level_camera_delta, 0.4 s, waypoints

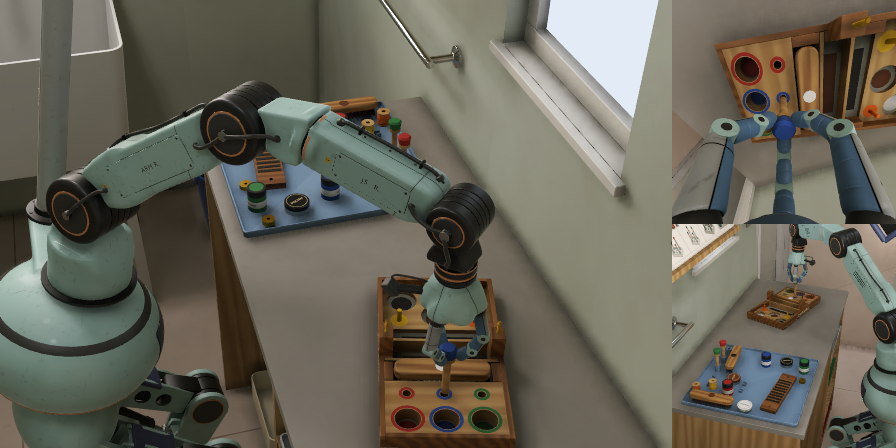R 168 1064 1062, 1 100 1, 64 -1 77, 19, tips 0 -18 146, 15 9 146, -15 9 146. Base. Camera 1189, 0 61 79, 100 0 0

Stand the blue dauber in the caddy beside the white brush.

R500506500501500500485t500507497i492494496m509496496
